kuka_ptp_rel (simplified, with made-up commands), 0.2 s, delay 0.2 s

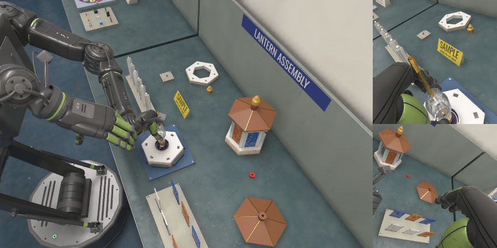R joints 1 127 22 123 107 -60 46, 399 -285 1201, 0 0 -100, 100 0 0, 96, tips 15 -12 123, 21 106 124, 4 106 125, -13 107 122, -28 104 102. L joints 71 -15 -90 59 42 -116 165, 509 -56 898, 36 0 -93, -1 -100 0, 41, tips 15 -19 125, 24 -75 126, 6 -74 125, -10 -40 66, -22 -39 60. Torso joints 444. Base. Camera 547 -664 1731, 6 60 -80, 100 -10 0

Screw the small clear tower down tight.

L: PTP_REL {A1 0.04, A2 0.35, A3 -0.15, A4 0.89, A5 -0.08, A6 -0.04, A7 -0.30}
L: GRIP(28.6)
L: SET_thumb({thumb_x 0.1, thumb_y -0.2, thumb_z -1.0})
L: SET_middle({middle_x 0.0, middle_y -0.9, middle_z -0.8})
L: SET_ring({ring_x 0.0, ring_y -0.1, ring_z -0.9})
L: SET_little({little_x -0.2, little_y 0.0, little_z -1.0})
